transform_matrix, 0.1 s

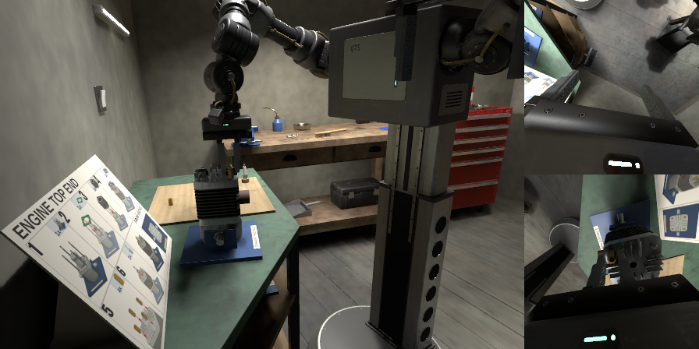R 554 -51 224, 0 0 -100, 90 -43 0, 21. L 485 407 427, 0 0 -100, 0 100 0, 110. Base. Camera 848 605 425, -48 -83 -30, -86 51 -4
right matrix: 0.429 0.903 -0.001 0.554 0.903 -0.429 -0.002 -0.051 -0.002 0.000 -1.000 0.224; gripper: 0.021
left matrix: -1.000 0.001 0.001 0.485 0.001 1.000 0.001 0.407 -0.001 0.001 -1.000 0.427; gripper: 0.110
base: 0.000 0.000 0.000

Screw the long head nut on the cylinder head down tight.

right matrix: -0.043 0.999 0.000 0.554 0.999 0.043 -0.003 -0.051 -0.003 0.000 -1.000 0.225
left matrix: -1.000 0.001 0.002 0.485 0.001 1.000 0.001 0.407 -0.002 0.001 -1.000 0.427
